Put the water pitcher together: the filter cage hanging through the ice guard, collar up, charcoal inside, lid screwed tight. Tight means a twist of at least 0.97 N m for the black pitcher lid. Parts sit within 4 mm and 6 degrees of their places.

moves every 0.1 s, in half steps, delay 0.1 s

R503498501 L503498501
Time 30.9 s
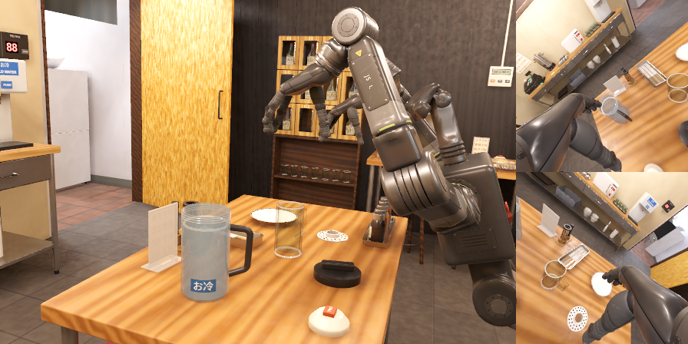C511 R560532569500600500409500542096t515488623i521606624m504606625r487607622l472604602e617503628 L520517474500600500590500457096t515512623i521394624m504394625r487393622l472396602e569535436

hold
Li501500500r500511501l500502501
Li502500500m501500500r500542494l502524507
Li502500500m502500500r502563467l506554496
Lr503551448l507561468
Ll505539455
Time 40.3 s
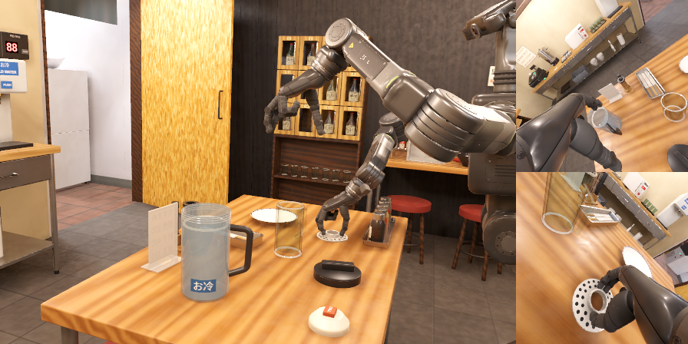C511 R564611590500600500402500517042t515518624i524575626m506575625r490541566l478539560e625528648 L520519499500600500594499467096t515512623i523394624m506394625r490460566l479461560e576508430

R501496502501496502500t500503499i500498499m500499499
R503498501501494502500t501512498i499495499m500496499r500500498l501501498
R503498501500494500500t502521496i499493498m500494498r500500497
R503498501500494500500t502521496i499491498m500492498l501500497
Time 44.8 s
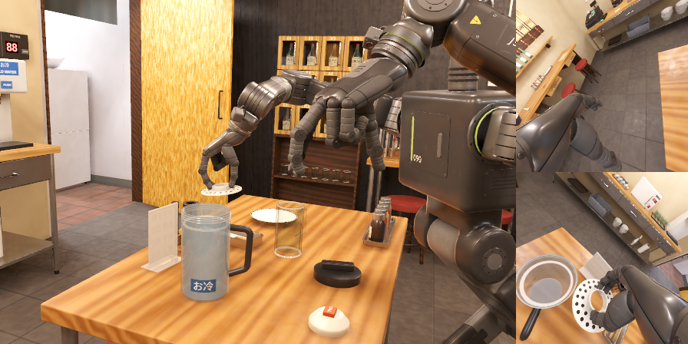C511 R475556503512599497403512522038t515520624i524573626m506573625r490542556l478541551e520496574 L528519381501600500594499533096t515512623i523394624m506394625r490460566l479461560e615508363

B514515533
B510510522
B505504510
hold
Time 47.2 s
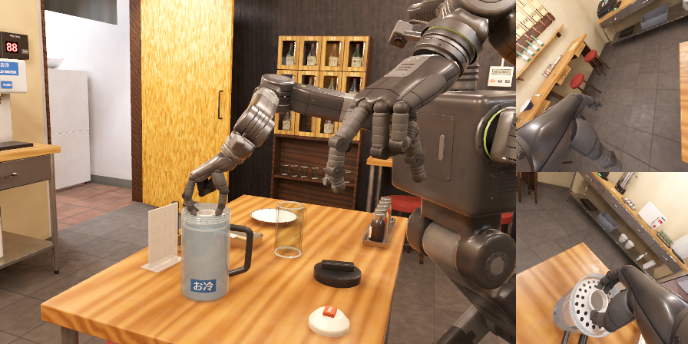C511 R471567486501600499401501514038t515519624i524573626m506573625r490542556l478541551e510501559 L533519370501600500592499540096t515512623i523394624m506394625r490460566l479461560e621508358

R503506501t500499500i500501500m500501500
R501500502t500499500i500502500m500502500
Rt500499500i500502500m500502500
Rt500498500i500502500m500502500
Rt500498500i500503500m500503500
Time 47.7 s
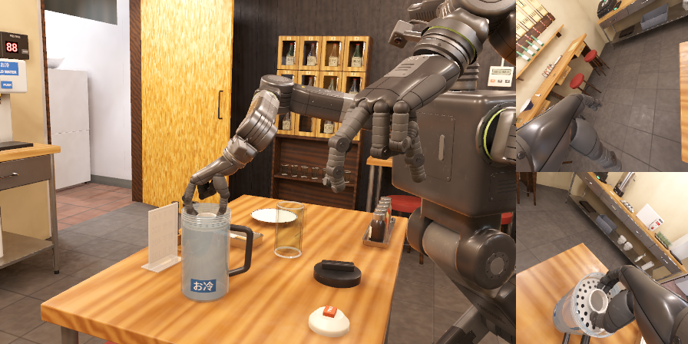C511 R471568486499600499401499514045t515516624i524576626m506575625r490542556l478541551e510501559 L533519370501600500592499540096t515512623i523394624m506394625r490460566l479461560e621508358

Rt500498500m500503500
R502492504t500499500m500503500
R502482504m500503500
R500460504
R499438507500498500500t500501500m500499500r500500503l500500502
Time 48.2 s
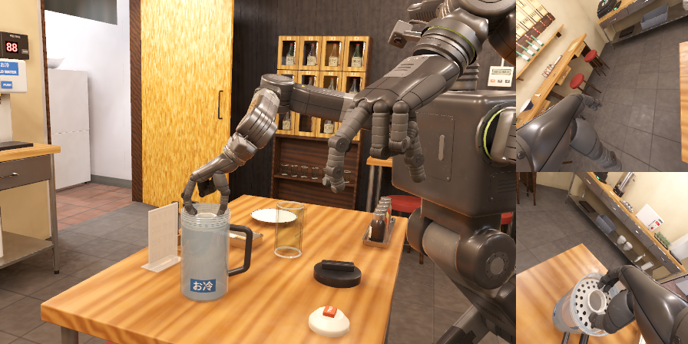C511 R471565486499600499401499514048t515515624i524578626m506579625r490542556l478541551e510500560 L533519370501600500592499540096t515512623i523394624m506394625r490460566l479461560e621508358

R492438530500494500500t500496500i500505500m500504500r500499503l500499503
R483462568500486500500r500498507l501498506
R472490597500480500500r500500504
R470508607500476500500m500501500r500500503l500500503
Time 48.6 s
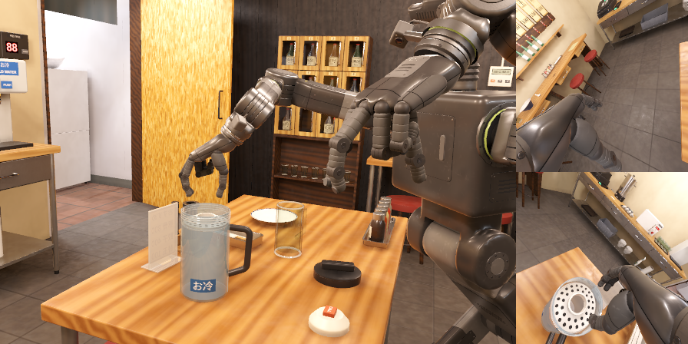C511 R468557497499600499400499505055t515512624i524582626m506582625r490541562l478539556e514497573 L533519370501600500592499540096t515512623i523394624m506394625r490460566l479461560e621508358

R470516607500476500500r500500502l500500502
R470520607500478500500r500500502e545516592
R470520607500478500500r500500502l501499502e547518582
R471518604500478500500r500500502l501500501
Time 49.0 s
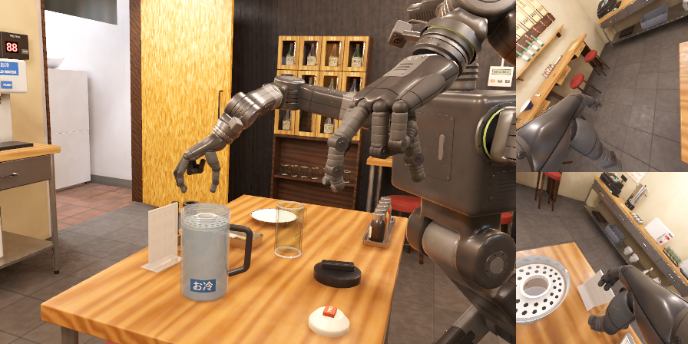C511 R461561519500600499401499488056t515511624i524583626m506582625r490541564l478539559e523501592 L533519370501600500592500540096t515512623i523394624m506394625r490460566l479461560e621508358

R471520604500478500500
R470520607500476500500r500499501
R472522597500478500500
R476526582500482500500
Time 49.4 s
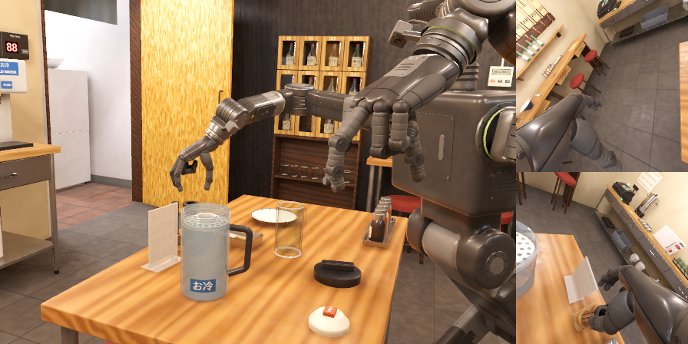C511 R455565540500600499404500472056t515511624i524583626m506582625r490540566l479539559e532506604 L533519370501600500592499540096t515512623i523394624m506394625r490460566l479461560e621508358

R484530556500488500500
R493528532501494502500
R498518514
R500508504502498499500
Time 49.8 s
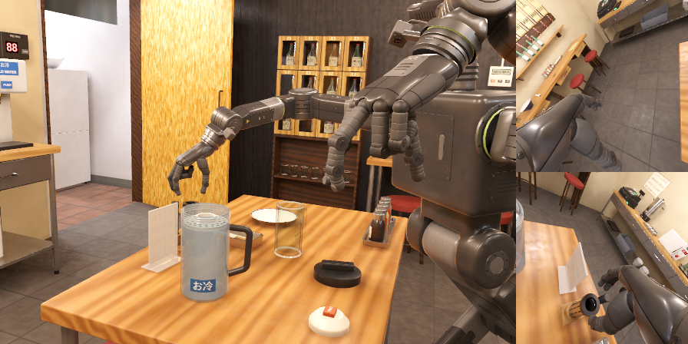C511 R452571548500600499406500467056t515511624i524583626m506582625r490540566l479539559e535509607 L533519370501600500592499540096t515512623i523394624m506394625r490460566l479461560e621508358

hold
R502498499500500500500
hold
hold
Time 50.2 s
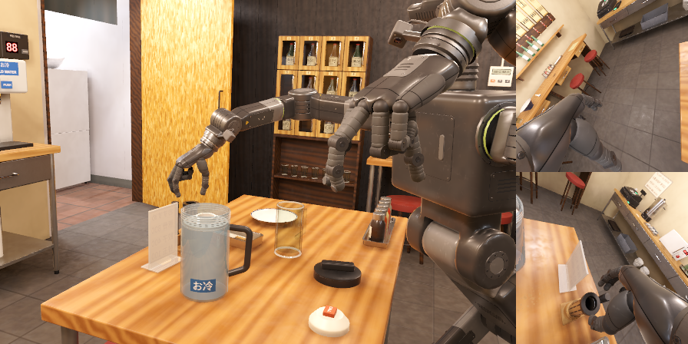C511 R452572549500600500406500466056t515511624i524583626m506582625r490540566l479539559e535509606 L533519370501600500592500540096t515512623i523394624m506394625r490460566l479461560e621508358

hold
hold
R502498499
hold
R501498497
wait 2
R503498501
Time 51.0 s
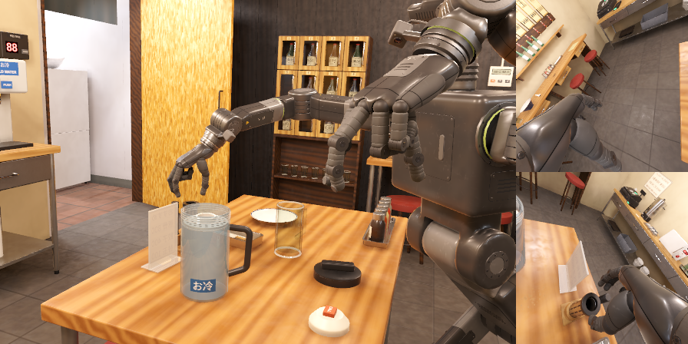C511 R452572548500600500406500466056t515511624i524583626m506582625r490540566l479539559e534509606 L533519370501600500592499540096t515512623i523394624m506394625r490460566l479461560e621508358

hold
R503504501
R503512501
R503526501
R503532501
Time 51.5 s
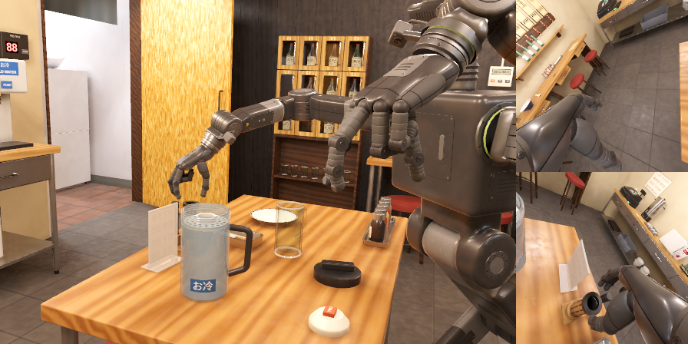C511 R453575548500600500406500466056t515511624i524583626m506582625r490540566l479539559e534510606 L533519370501600500592500540096t515512623i523394624m506394625r490460566l479461560e621508358

R501528502
R501518502t500503500i500497500m500497500
R503508501500502500500t500505500i500495500m500495500
R502502499500504500500t500505500m500495500
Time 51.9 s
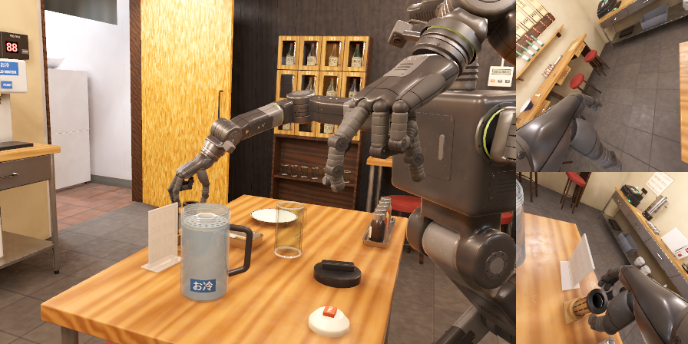C511 R453579548500600500406500467052t515513624i524580626m506580625r490540566l479539559e534511606 L533519370501600500592499540096t515512623i523394624m506394625r490460566l479461560e621508358

R502498499500504500500t500505500i500495500m500495500e496490495
R502498499500506500500t500504500i500494500m500495500e499490498
Rt500504500i500494500m500495500e500498500
R503500501501504502500t500499500i499499500m500495500
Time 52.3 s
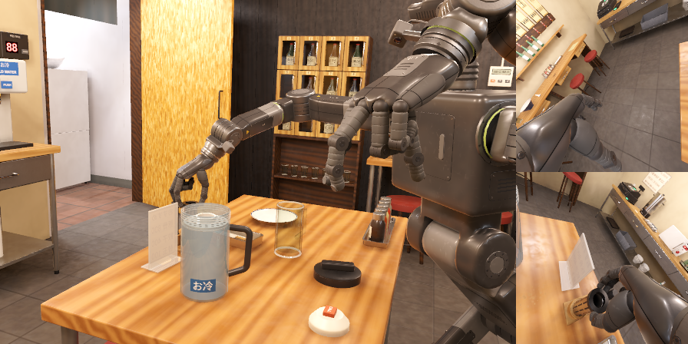C511 R453579548500600500405500470043t515517624i524575626m506574625r490540566l479539559e533510605 L533519370501600500592500540096t515512623i523394624m506394625r490460566l479461560e621508358

R501498502500506500500t500504499i499498499m500499499
R501498502500506500500t501511499i499495499m500497499r500500498l500500498
R500498500500506500500t501518497i499493499m500495498r500500497
Ri499492499m500494498l501500497
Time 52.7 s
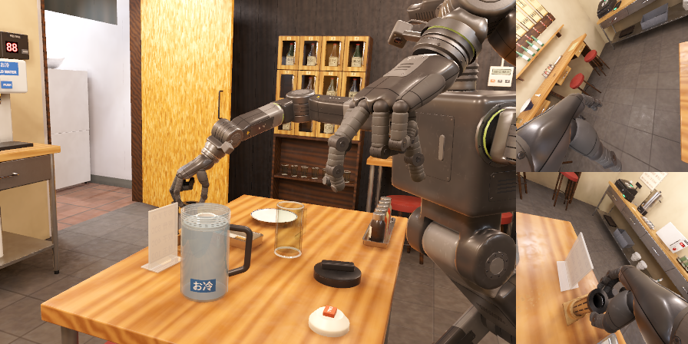C511 R452579548500600500403500474041t515518624i524575625m506574625r490540564l479539558e533510605 L533519370501600500592499540096t515512623i523394624m506394625r490460566l479461560e621508358

R502498499500504500500t501516497i499490498m500492498r500500497
R503496501500504500500r500500497l501501498
R503486501500504500500l500500498
R502470499r500500497l500500498
